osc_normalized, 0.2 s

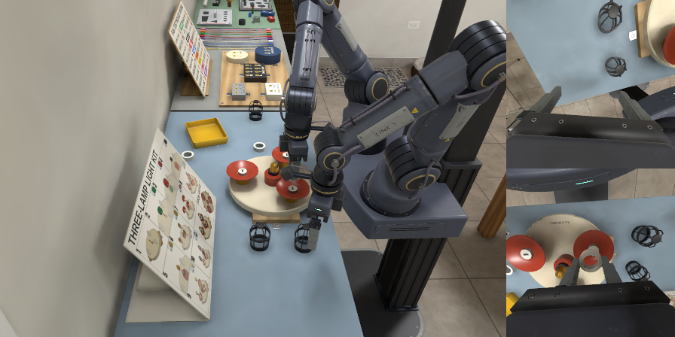R 323 62 143, 0 0 -100, -1 100 0, 42. L 297 302 160, 0 0 -100, -39 -92 0, 110. Base. Camera 504 967 854, -6 -79 -61, -100 5 2

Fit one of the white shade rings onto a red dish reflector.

[-0.008, 0.043, -0.114, 0.002, -0.004, 0.240, 0.43, 0.000, 0.000, 0.000, 0.000, 0.000, 0.000, -1.00, 0.000, 0.000, 0.000]
